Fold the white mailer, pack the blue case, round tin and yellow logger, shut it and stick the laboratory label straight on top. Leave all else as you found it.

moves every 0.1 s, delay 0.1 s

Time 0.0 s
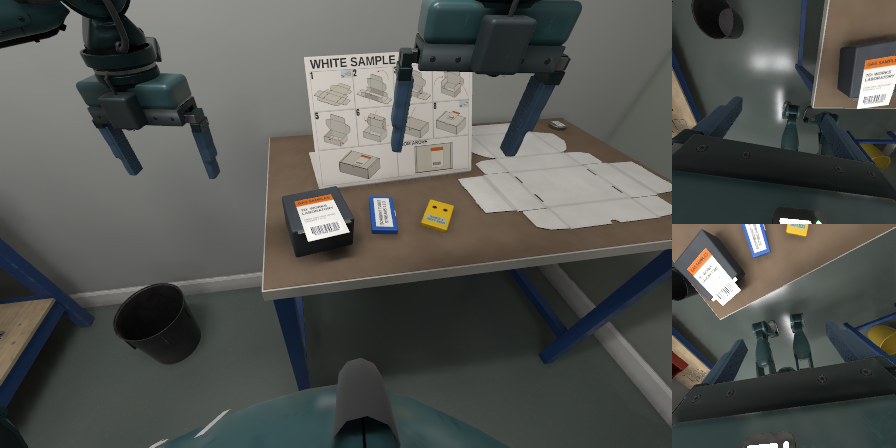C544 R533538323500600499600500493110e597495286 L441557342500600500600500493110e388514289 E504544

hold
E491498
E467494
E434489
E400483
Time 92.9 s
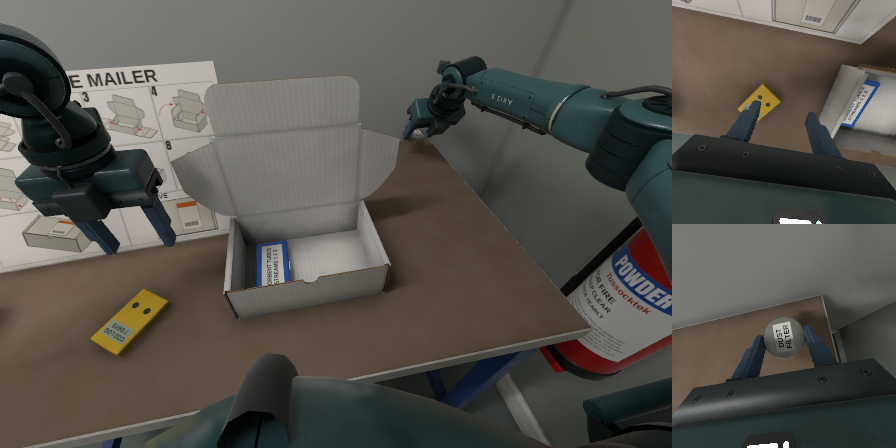C545 R554587423489581558598500519054e585536321 L434571316500600500598500519063e381512264 E489545

R494493481
R489487462
R488484450 L500500499
R489487448e534483478
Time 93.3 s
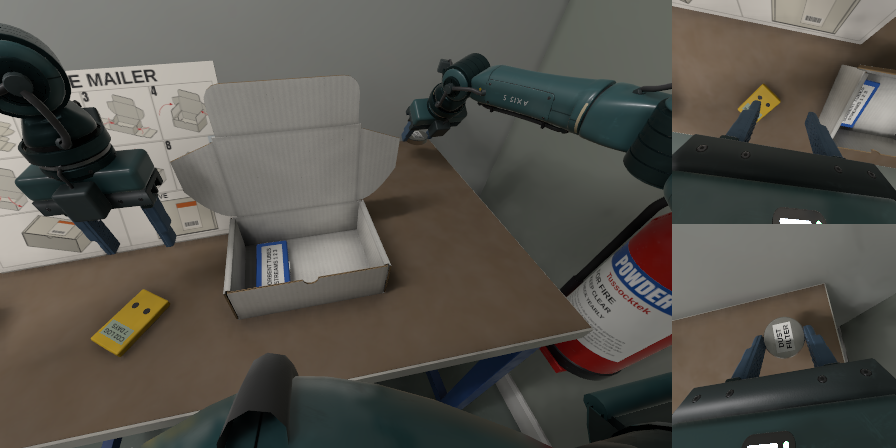C545 R551584413489581558598500519054e592533317 L434571316500600500598500519063e381512264 E489545

R491489448e531488478
R493491447e528492478
R494493446
R495494445
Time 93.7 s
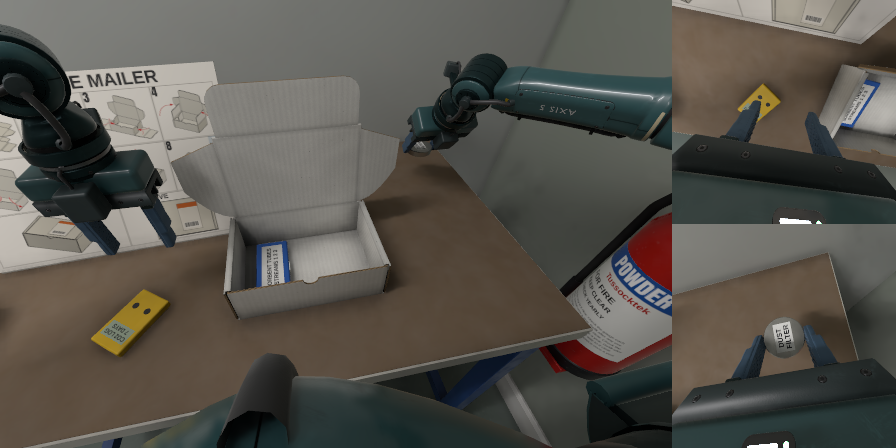C545 R547579389489581558598500519054e608528306 L434571316500600500598500519063e381512264 E489545

R495494445
R495494446
R495494446500500500500
R494494446
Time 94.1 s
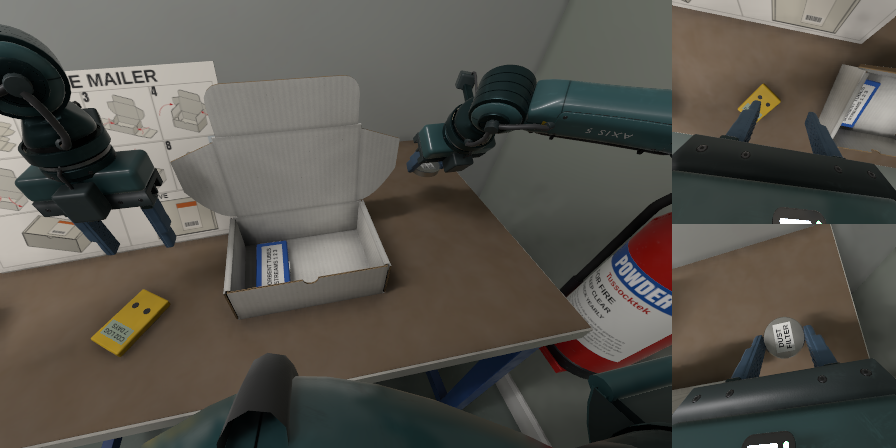C545 R545576366488581558598500520054e616528297 L434571316500600500598500519063e381512264 E489545

R489495448
R482495451e499494499
R470495459e485489515
R459496468e473485529
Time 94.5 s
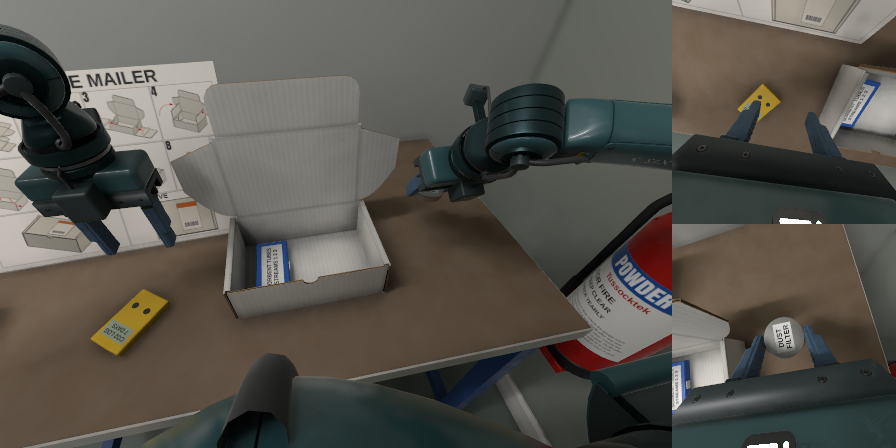C545 R537574346488581558598500519054e616526296 L434571316500600500598500519063e381512264 E489545

R451498479e458483539
R447498488
R445498493
R445499495
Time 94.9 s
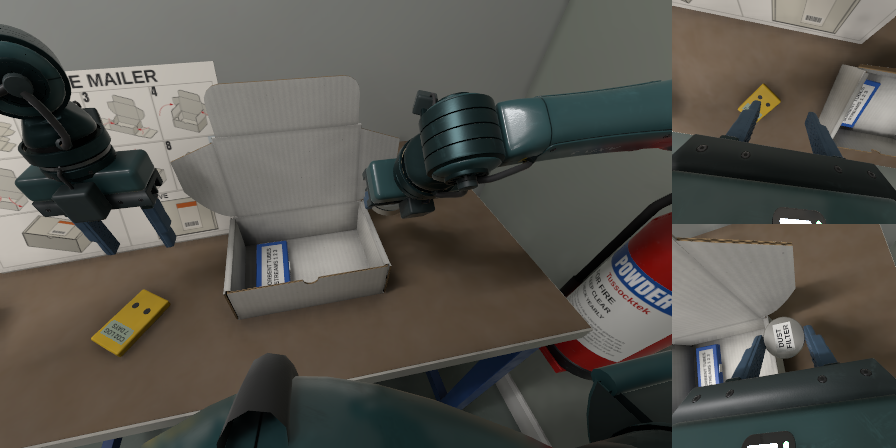C545 R519573340489581558598500519054e603521309 L434571316500600500598500519063e381512264 E489545

R446501495
R448505495
R457520496
R470536498
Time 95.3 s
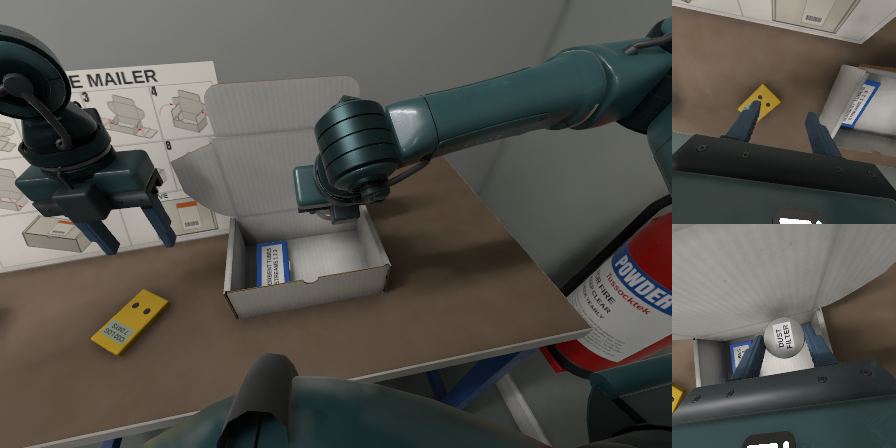C545 R495576338489581558598499519054e574520322 L434571316500600500598500519063e381512264 E489545

R485548499
R495551500500500501500
R500539500
R501523500
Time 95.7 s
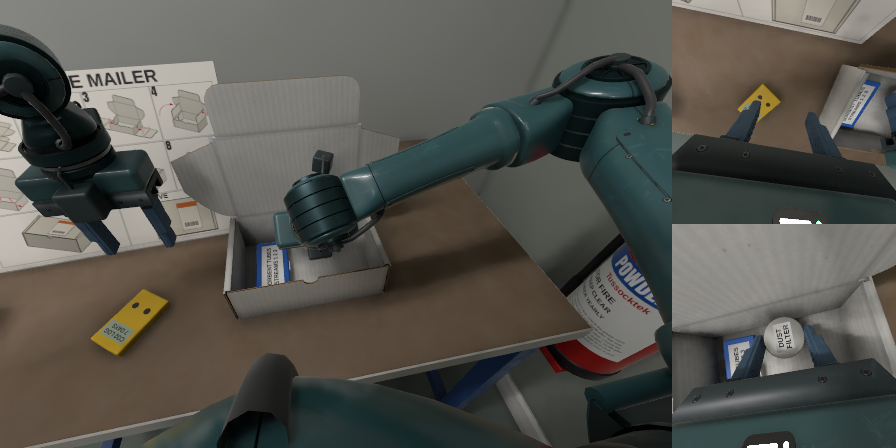C545 R491595338489581558598500519054e567530325 L434571316500600500598500519063e381512264 E489545

R500510500
R500504500500500500510
hold
hold
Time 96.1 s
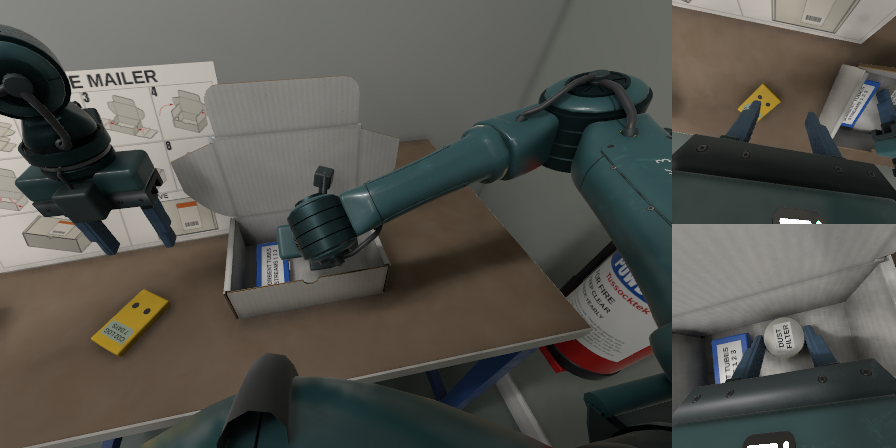C545 R491598338489581558598500519063e567532325 L434571316500600500598500519063e381512264 E489545

R500500500
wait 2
R500479500
R501458500e505472496
R502447500
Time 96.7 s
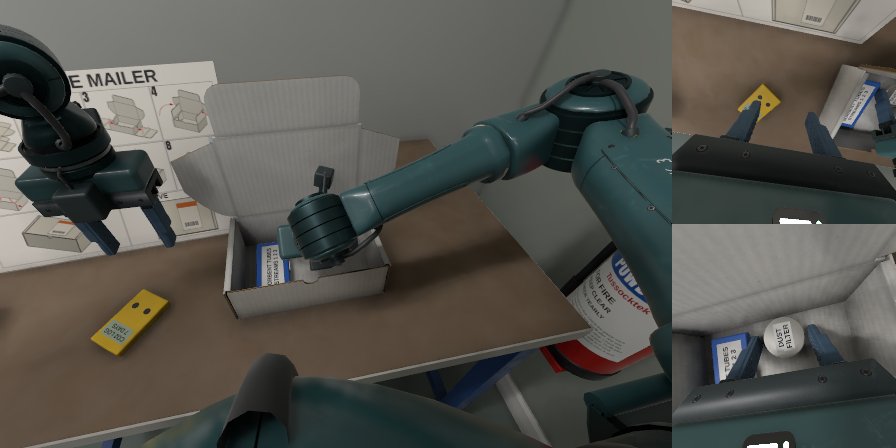C545 R491592338489581558598500519064e568527324 L434571316500600500598500519063e381512263 E489545

R505449500 L500500500500498500519
R513452503 L499501500500492500500
R523456506 L498502498500485500500
R532462509 L498502497500481500500
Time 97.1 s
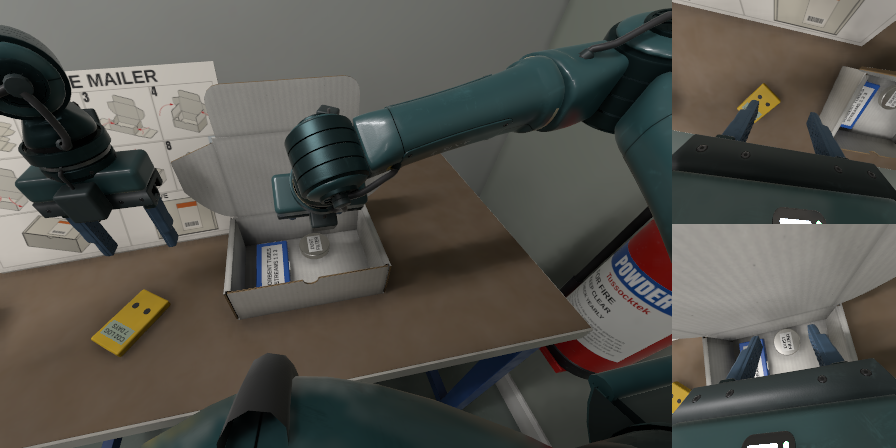C545 R495572339488581558598500519064e576516320 L434572316500600500596500526077e381512263 E489545

R537466510 L498502498500480500500
R540468511 L498503498500481500500
R540468511500500499500 L498503498500481500500
R539469511 L498503498500481500500e500496497
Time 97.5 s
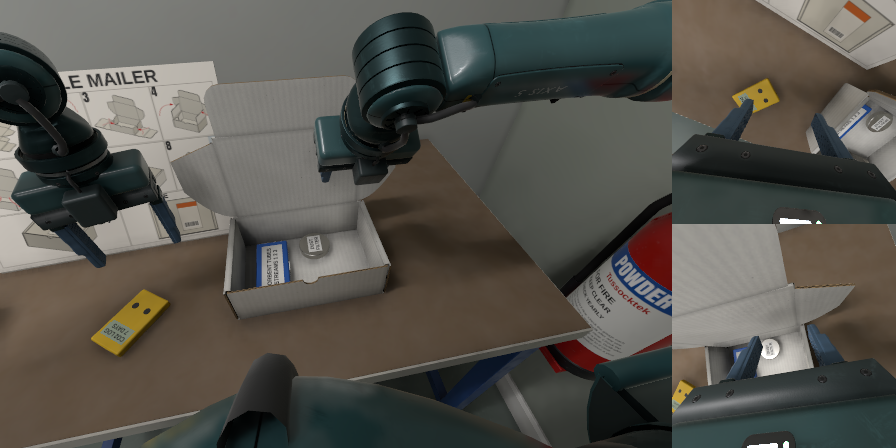C545 R510557343488581558598501519064e594513312 L433573315500600500585500552082e380512262 E489545

R539468511 L498502498500481500500
R540468510 L498502497500481500500
R537470510 L498502497500481500500
R523481506 L498503498500480500500
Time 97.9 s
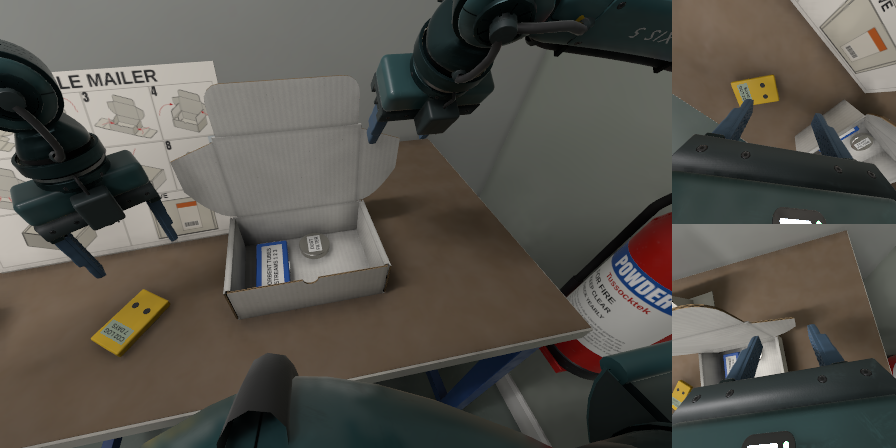C545 R527544347488581558598500519064e607514302 L432574314500600500568500574082e380511261 E489545

R509493503 L498503498500480500500
L498503498500481500500
L498502498500481500500
L498502498500481500500e499497496
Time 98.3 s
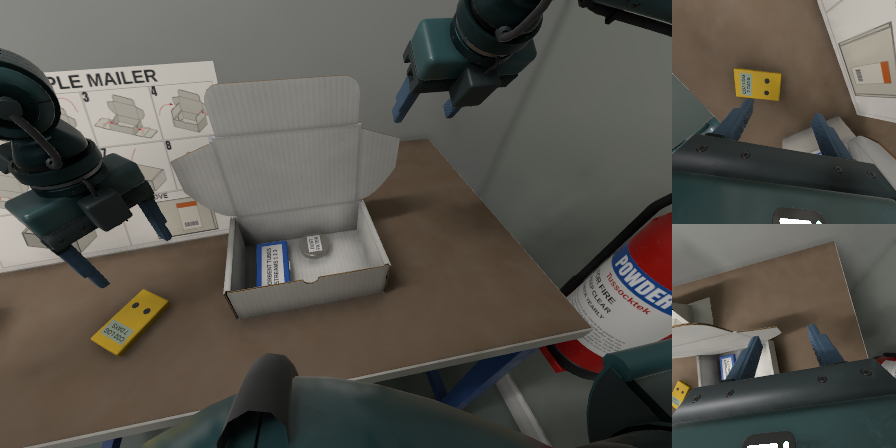C545 R531540348489581558598500519064e608514301 L431575313500600500544500590082e379512260 E489545

L498503497500481500500
L498503497500481500500
L498503498500481500500
L498502498500481500500
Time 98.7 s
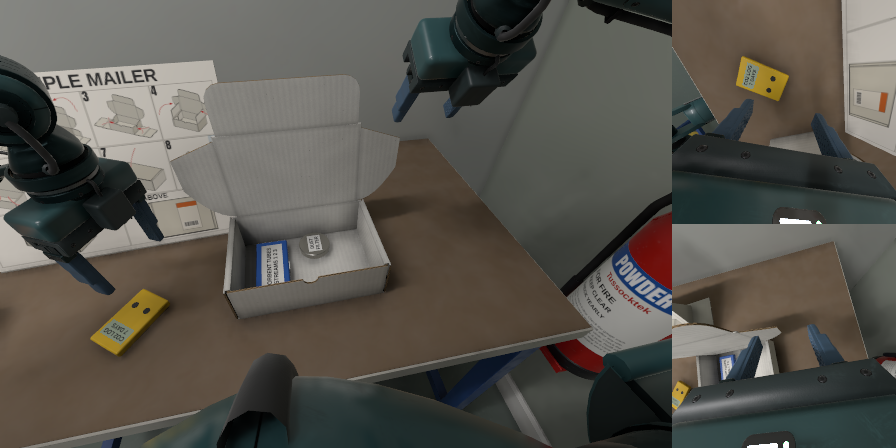C545 R531540348489581558598500519064e608514301 L430576312500600500518500598082e379511259 E489545

L498502498500481500500
L498502498500481500500
L498503498500481500500e499497497
L498503497500480500500
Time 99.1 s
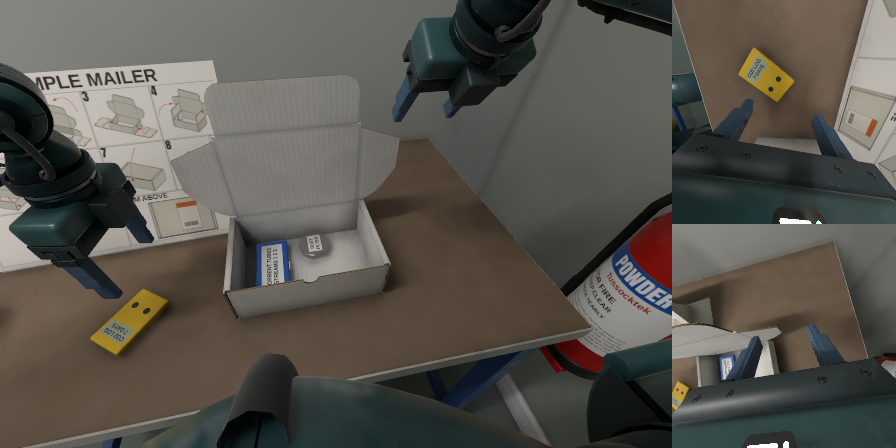C545 R531540348489581558598500519064e608514301 L430577311500600500490500600082e378511258 E489545

L498502497500480500500
L498503498500481500500
L498503498500481500500
L498503498500481500500
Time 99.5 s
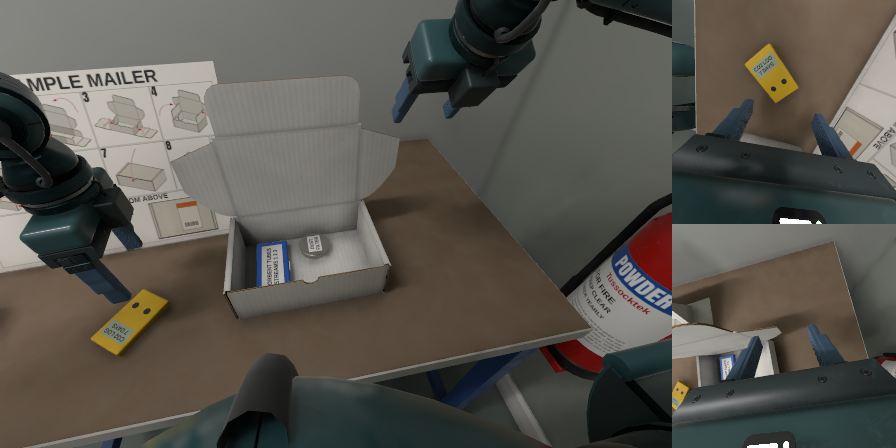C545 R531541348489581558598500519064e608514301 L429578310500600500463500593082e378511257 E489545

L498502498500481500500
L498502498500481500500e500496497
L498502497500481500500
L498502497500481500500
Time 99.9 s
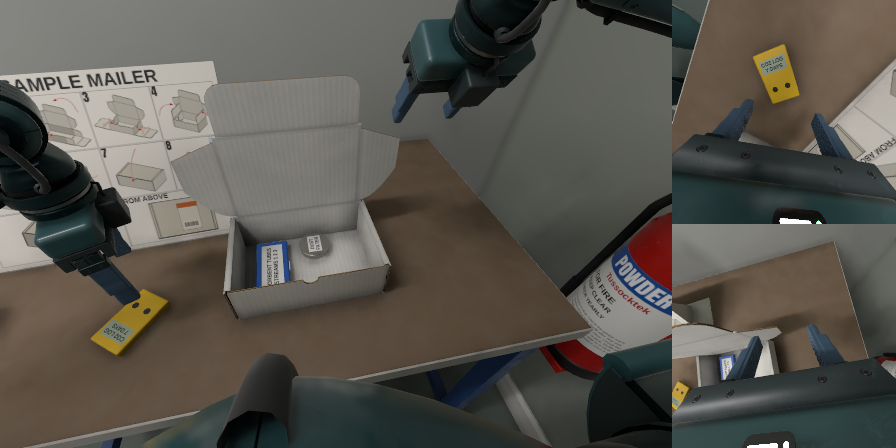C545 R531541348489581558598500519064e608514301 L428579309500600500438500579082e378510256 E489545

L498503498500481500500
L498503498500481500500
L498503497500481500500
L498502497500480500500
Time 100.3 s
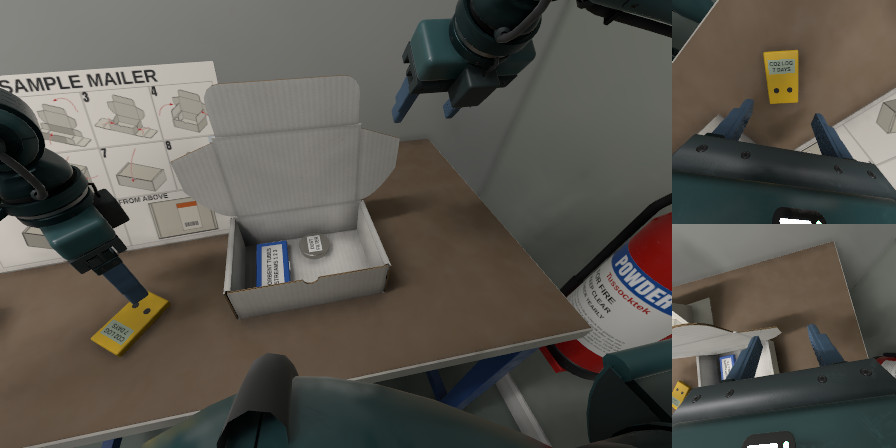C545 R531541348489581558598500519064e608514301 L427580308500600500419500559082e377510255 E489545

L498502498500482500500
L499502499500489500500
L499501500
hold
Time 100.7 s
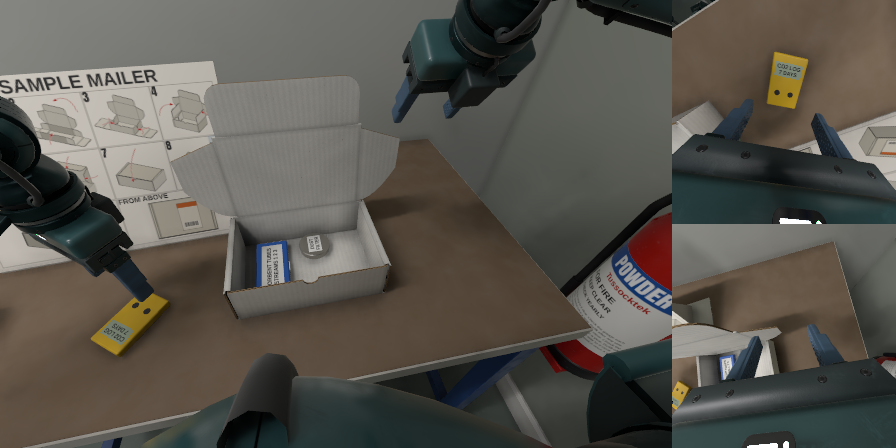C545 R531541348489581558598500519064e608514301 L427581308500600500409500541082e377511254 E489545

L500500500500500500500
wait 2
L497513493
L494527486e490519492
L494535484
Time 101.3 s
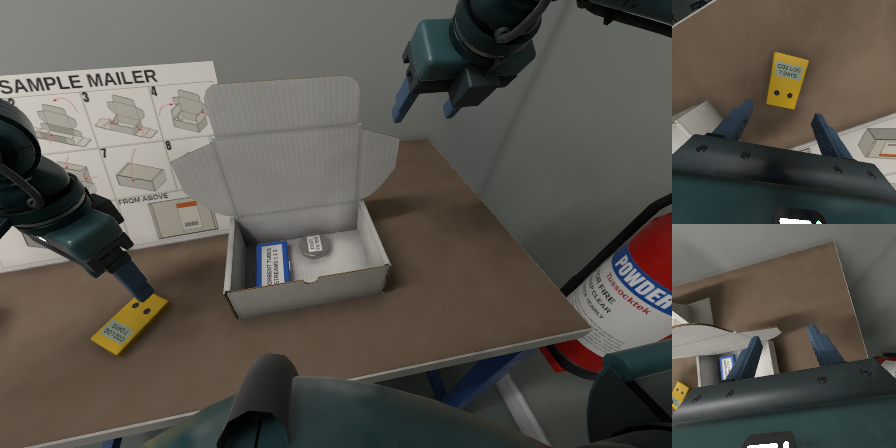C545 R531541348489581558598500519064e608514301 L426585306500600500409500541082e375514253 E489545

L495535487
L498528493e494519498
L499519497e496517500
L500509500
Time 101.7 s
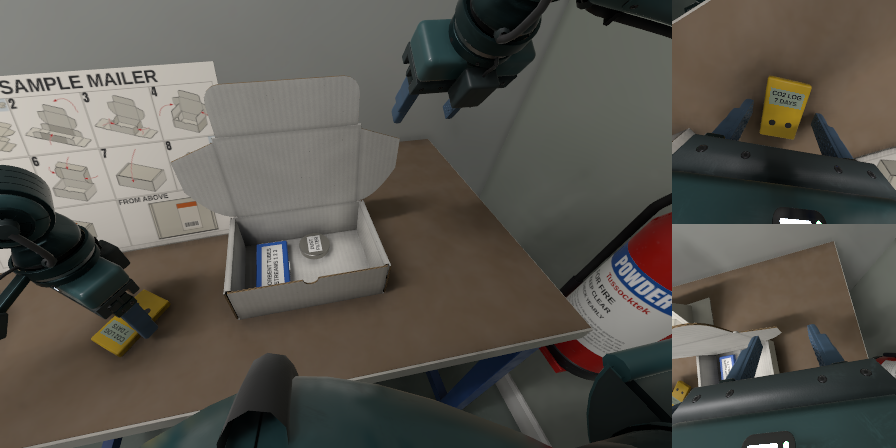C545 R531541348489581558598500519064e608514301 L424597301500600500409500541082e372522252 E489545

L500503501
hold
hold
L500500500501500500460
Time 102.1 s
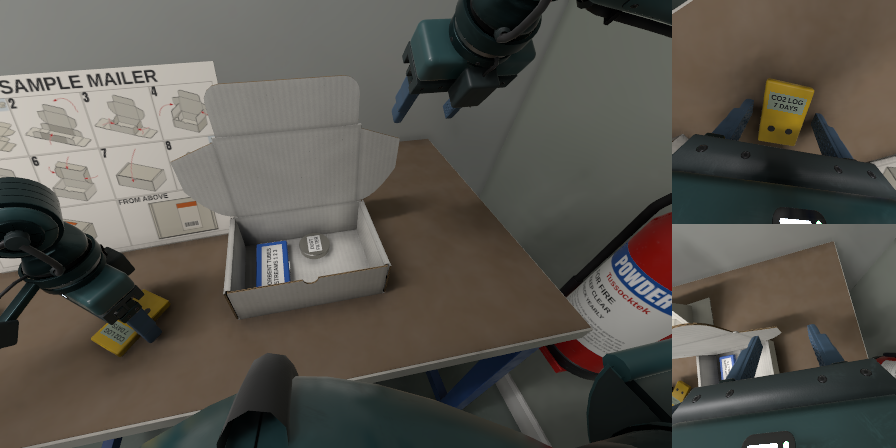C545 R531541348489581558598500519064e608514301 L424599301500600500409500541082e372522252 E489545

L500500500501500500460
L500500500500500500461
hold
hold
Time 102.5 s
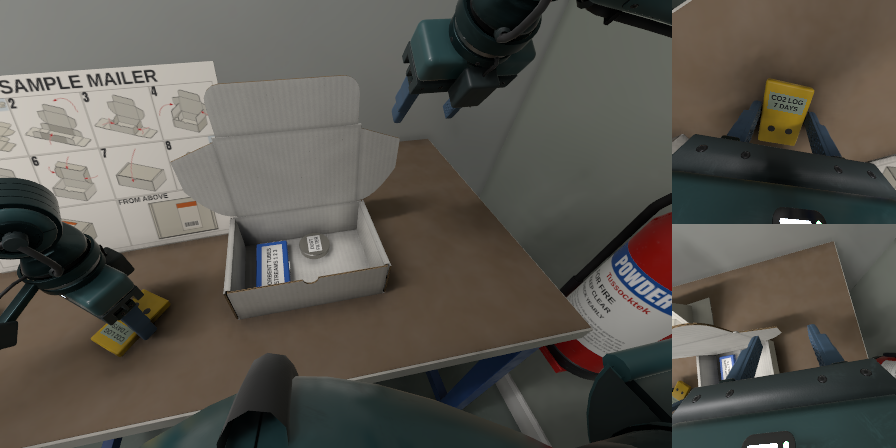C545 R531541348489581558598500519064e608514301 L424599301500600500409500541056e372522252 E489545

hold
hold
L500495500
L500487500
L500475500
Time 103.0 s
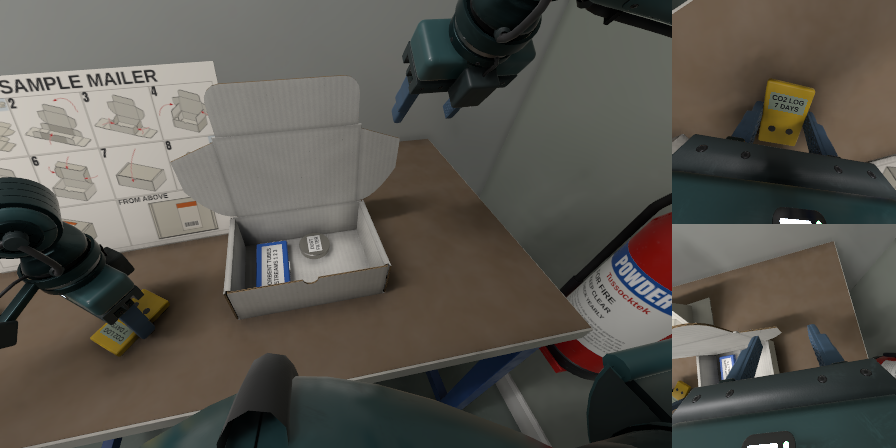C545 R531541348489581558598500519064e608514301 L424598301500600500409500541055e372522251 E489545

L499468500
L500477500
L500491500
hold
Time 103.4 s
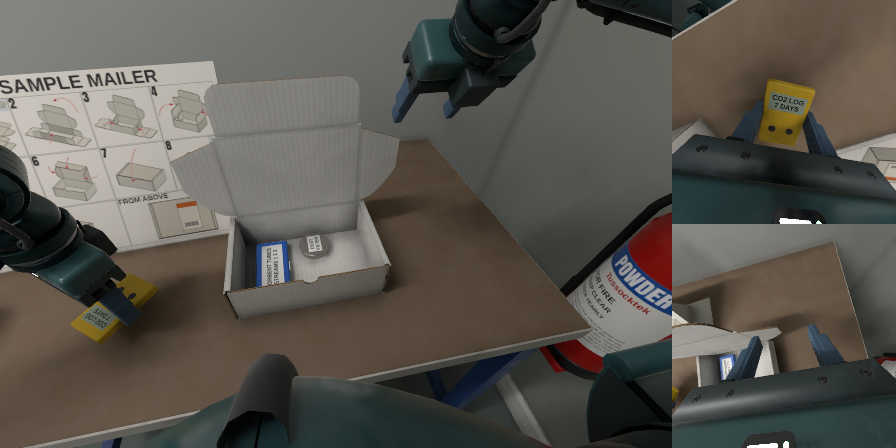C545 R531541348489581558598500519064e608514301 L424588301500600500409500541055e372519249 E489545

hold
L517488506500506500500
L535478512500513500500e518478530
L546476516500518500500
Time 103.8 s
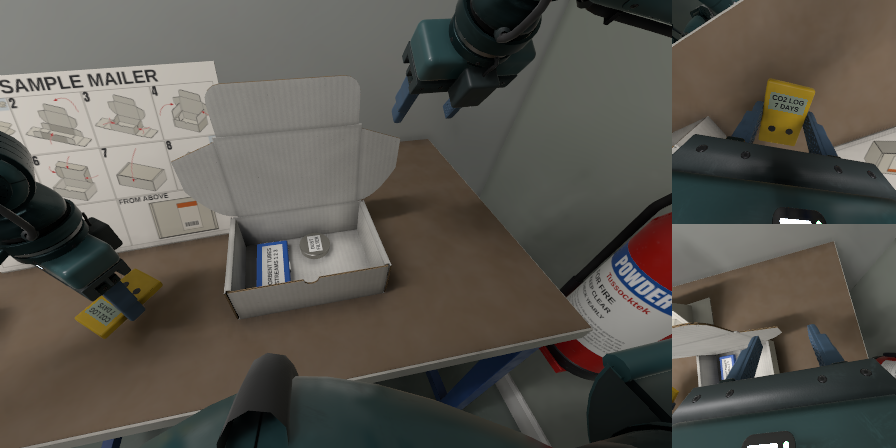C545 R531541348489581558598500519064e609514301 L429585303500600500411500546055e373518251 E489545

L549483516500518500500
L550487515500517500500
L551490515500517500500
L551491515500518499500e537489536
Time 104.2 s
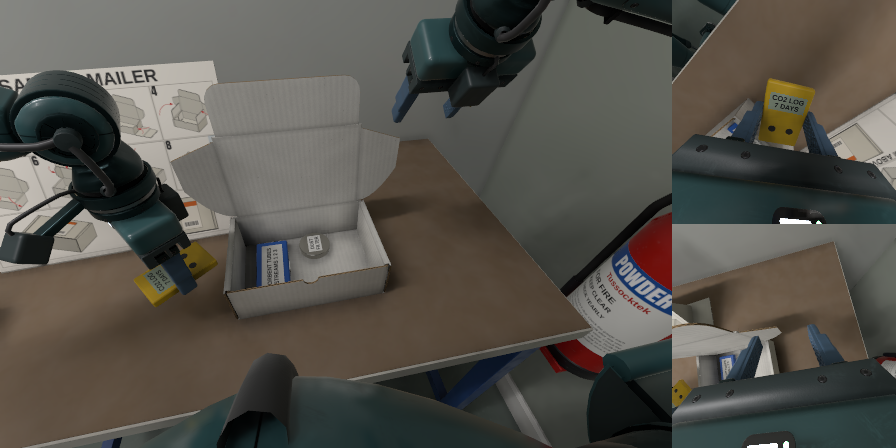C545 R531540348489581558598500519064e608514301 L451577310499600500428500569055e389509272 E489545

L552493514500518499500
L552494514501517499500
L552496513501517500500
L552497513500517500500
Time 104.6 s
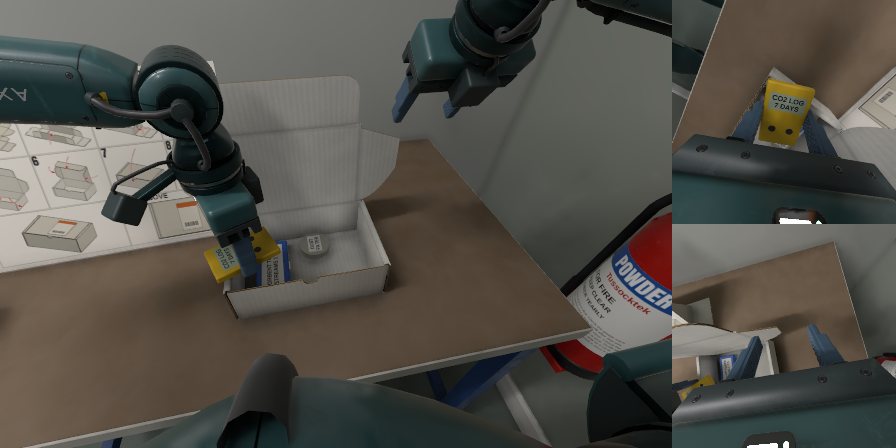C545 R531541348489581558598500519064e608514301 L473574316499600500448500585055e406506286 E489545

L552498513500517499500
L552500514500517499500
L549505513501517499500e546506518
L540521510501515500500
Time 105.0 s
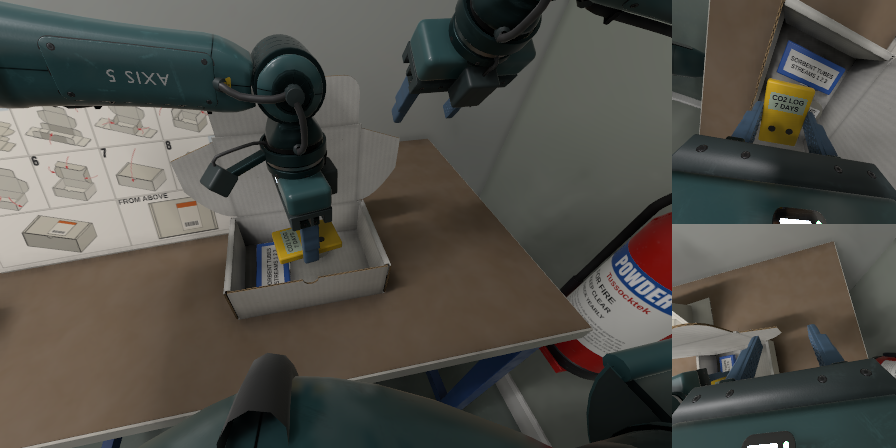C545 R531541348489581558598500519064e608514301 L494575322500600500470500595055e425509296 E489545

L527537507501511500500
L513549504500506499500
L504550501
L499538500
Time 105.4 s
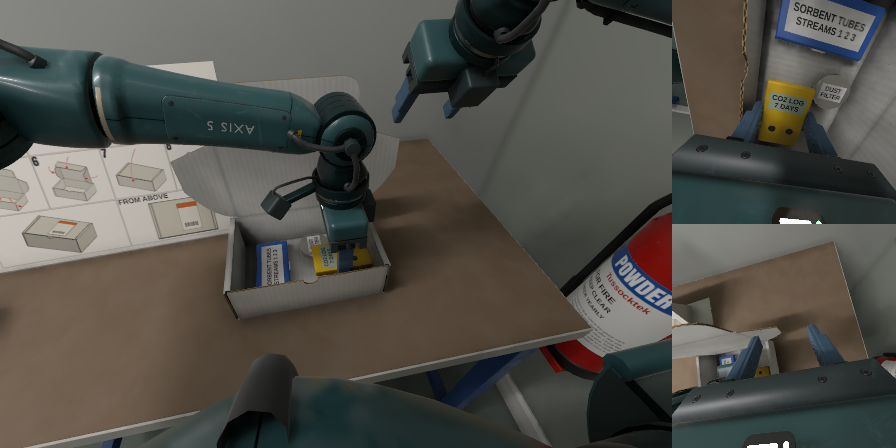C545 R531541348489581558598500519064e608514301 L502593324500600500481500598055e433519300 E489545

L499521500
L500508500
L500503500500500500510
L499502500500500500509
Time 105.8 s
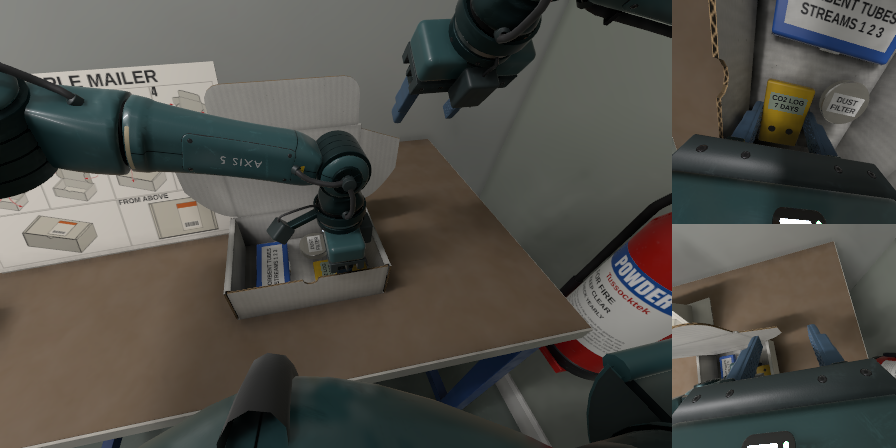C545 R531541348489581558598500519064e608514301 L502598324500600500480500598058e434521301 E489545

hold
hold
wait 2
L500482498
L499461498
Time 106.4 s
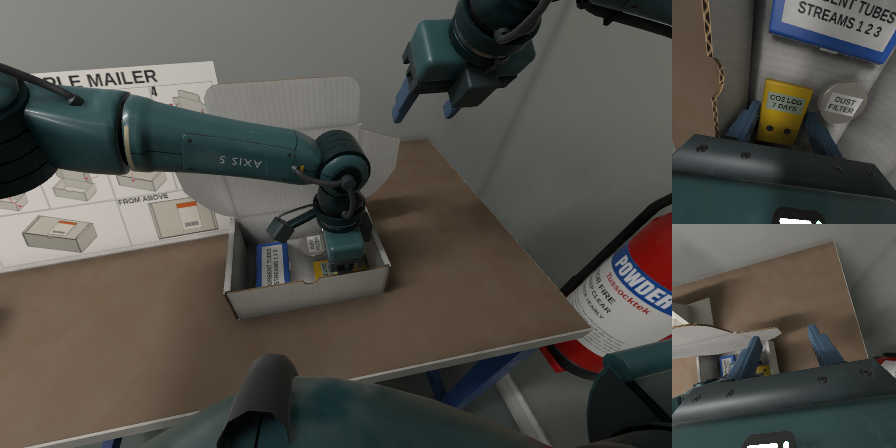C545 R531541348489581558598500519064e608514301 L502598324500600500480500598064e433520301 E489545

L496448500
L490450500
L478457500e481476488
L467465500
